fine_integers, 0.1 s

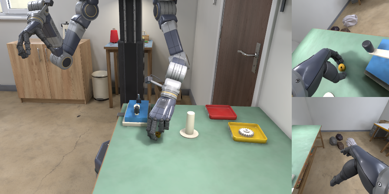R 498 -276 279, 27 49 -83, 92 -39 7, 96, tips 15 -12 123, 21 106 124, 4 106 125, -13 107 122, -28 104 102. L 645 200 16, 0 0 -100, -90 43 0, 34, tips 15 -21 124, 24 -70 125, 7 -70 125, -10 -41 58, -22 -40 53. Base. Camera 1362 220 459, -92 -8 -38, -9 100 1
49847,-27623,27939,-22941,-15572,-7559,9600,1494,-1203,12306,2112,10564,12424,394,10632,12533,-1255,10667,12163,-2815,10435,10223,64481,20039,1558,16787,-26519,1,3351,1488,-2113,12408,2419,-6956,12523,668,-6972,12486,-995,-4072,5837,-2158,-3991,5272,0,0,0

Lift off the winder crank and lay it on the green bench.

49858,-27623,27926,-22934,-15564,-7560,9600,1492,-1200,12307,2112,10562,12425,393,10631,12533,-1256,10666,12164,-2816,10434,10224,64308,19974,3481,16667,-26586,-11,3936,1490,-1932,12408,2344,-7401,12525,661,-7369,12487,-1007,-4074,6189,-2158,-3891,5772,-13,3,0
